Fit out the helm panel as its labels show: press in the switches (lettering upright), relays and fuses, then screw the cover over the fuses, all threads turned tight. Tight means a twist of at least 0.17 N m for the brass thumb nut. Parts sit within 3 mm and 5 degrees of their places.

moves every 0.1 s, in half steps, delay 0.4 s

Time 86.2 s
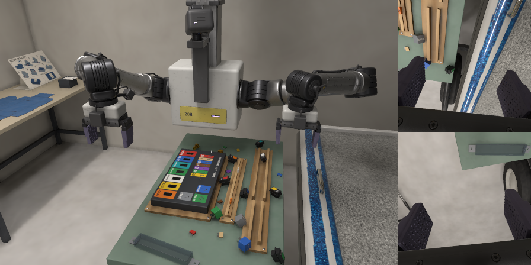C525 R440583427500600500597500474094e413552503 L573600449500600500597500474094e639568495

hold
R500494500 L500494500
R500482500e500482500 L500482500e500482500
R500466500e500464500 L500466500e500464500
R498452499e502456501 L500452500e500456500
R498450499e503458499 L500450500e498458499
R500456500e501460498 L500456500e498458499
R502462501e500460500 L500462500e500460500
R500466500e497462501 L500466500e500462500
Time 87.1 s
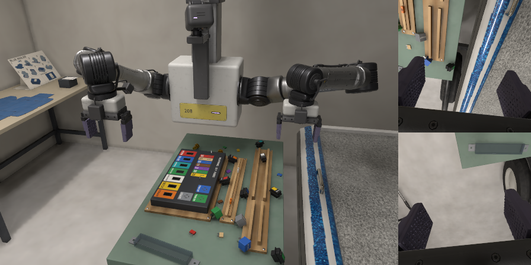C525 R440578427500600500597500474094e413548503 L573594449500600500597500474094e639564495

R500476500e496468499 L500476500e502468501
Re496484499
hold
hold
hold
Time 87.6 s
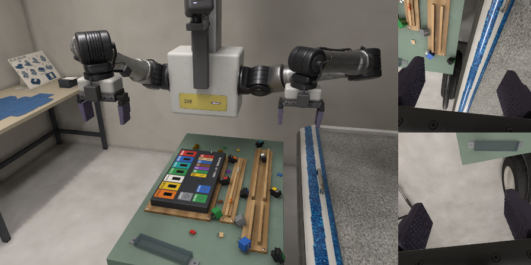C525 R440566427500600500597500474094e413537503 L573583449500600500597500474094e639553495

hold
B500499501
B500496507
B500492516
B500487526
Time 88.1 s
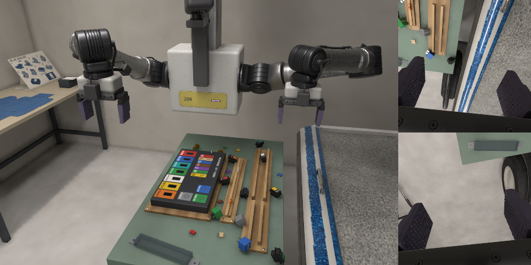C525 R440566427500600500597500474094e413535503 L573582449500600500597500474094e639551495

B500481534
B499476542
B497472551
B496468558
B495464563
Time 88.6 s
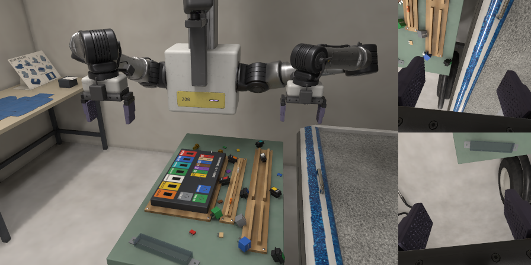C525 R445566424500600500598500480094e413535499 L576582454500600500598500480094e639551502

B492460569
B489457574
B487456576
B484456578
B480456580
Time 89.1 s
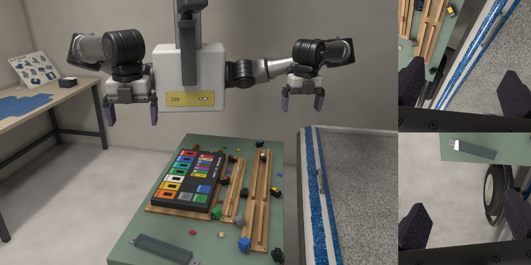C525 R461566419500600500600500501094e414535486 L583582476500600500600500501094e635551534

B477457580
B476460578
B474463577
B473466573
B474470569
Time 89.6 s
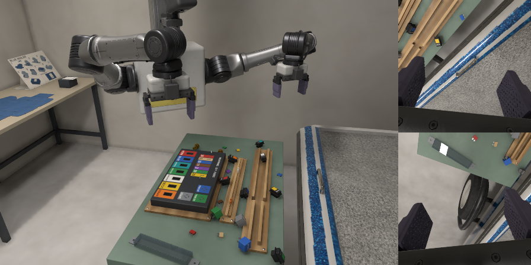C525 R484566425500600500595500531094e419535474 L583582515500600500595500531094e616551585

B475475563
B477479557
B479482550
B482486542
B485490534
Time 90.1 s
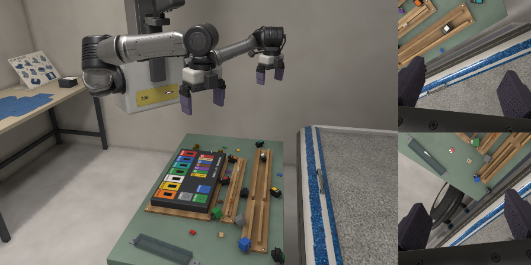C525 R504566443500600500583500556094e429535471 L575582557500600500583500556094e586551634

B489493525
B493496515
B497498506
hold
hold
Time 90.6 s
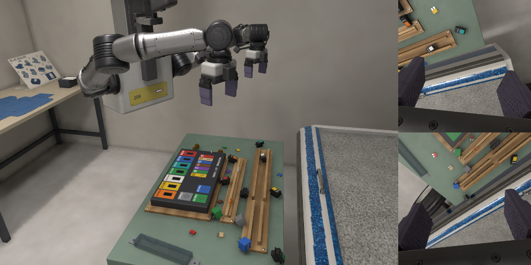C525 R516566459500600500572500569094e437535474 L566582584500600500572500569094e562551662

hold
hold
hold
hold
R503506492502512497500 L515500486492498490500
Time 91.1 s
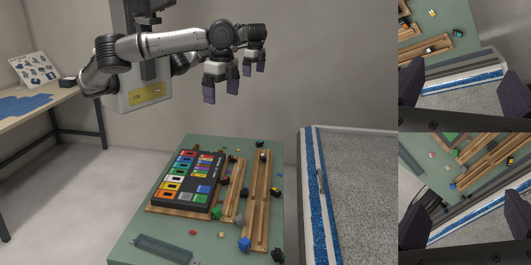C525 R517566460500600500571500570094e438535475 L565582586500600500571500570094e558551666

R505512482503526492500 L531500468483494479500
R507518468505542489500 L546496449472492467500
R510522461506554487500 L560488437464492456500
R510528453508564484500 L566474424455498448500e501494491
R510530449511568483500 L564460416450504442500
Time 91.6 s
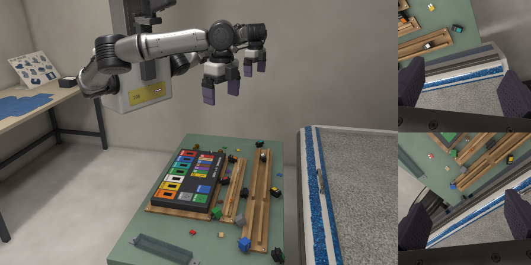C525 R517567459502600501575498566094e438535475 L567582584505600496570499571094e558551666

R508530445514570483500 L552444412447510442500
R506532444514570483500 L538432412449518444500
R505530443514572483500 L518422416452528443500
R502530443517572482500e484516484 L494420419455536445500
R499530441520570482500 L469424424460544449500
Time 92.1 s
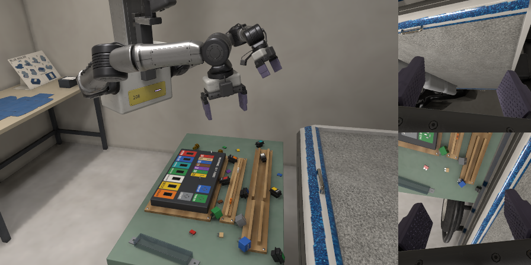C525 R520574447517598504597483514094e435540471 L583576564547579461568496574094e559550664

R497528440518570483500 L449430429464550449500e506508492
R495528439518570483500 L428442439473554450500e506508492
R494528438521570483500 L412458448482560452500e506508492
R489530437522568481500 L398476458488564453500e504506493
R487528438523568480500 L390496469497564454500e501494491
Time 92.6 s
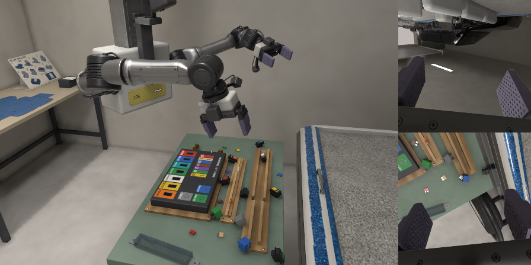C525 R521582431535594502580472447094e432546466 L583555542554526420584485552094e561553661

R483528436523568480500 L389520483507564454500e493470496
R482528437523566480500 L394538493513562456500
R482524444522558481500 L402554506520558456500
R483518454518546483500 L417568516526552455500e462400481
R486514467513534487500 L440576525529544457500e462412477
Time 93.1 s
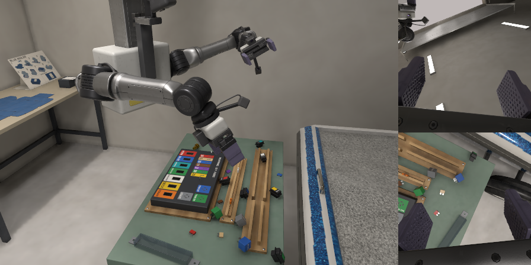C525 R518590414549587493524479405094e427552462 L557549530506503400586450504094e562553658

R490510476508522491500 L458578530533538462500e470432477
R494506484506516494500 L469574532532532464500e482460480
R497504491504510498500 L485570533531524465500e493486488
R498502496501504498500 L496566534531520465500e500494490
R498500499501502498500 L505566535532520464500e501496488
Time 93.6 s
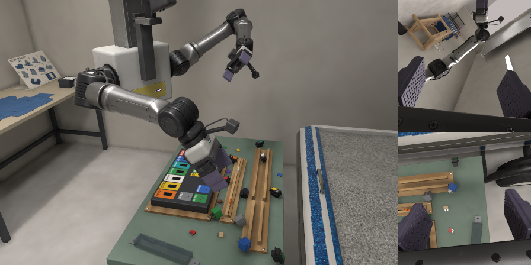C525 R514596401557581484477497403094e424557459 L535566534465531412549426454094e554532654

L516570540536518457500e501496488
R500500500 L532574548539514449500e501496488
L551570554541510443500e501494488
L568562556543506440500e500496486
L583546556542500434500e500496486
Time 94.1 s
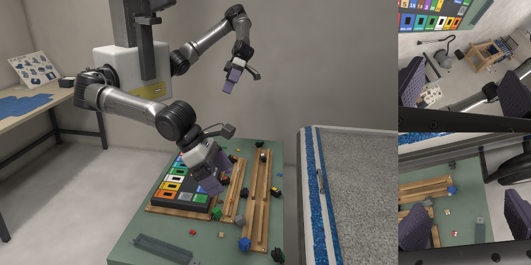C525 R513597399558580482470500404094e423558459 L533585543464568436512435425094e552527650

L592528553539496432500e500496486
L586508544531492436500e502498487
L573494535523490445500e502500489
L555488525516492458500e504504493
L541488518511494469500e506510494
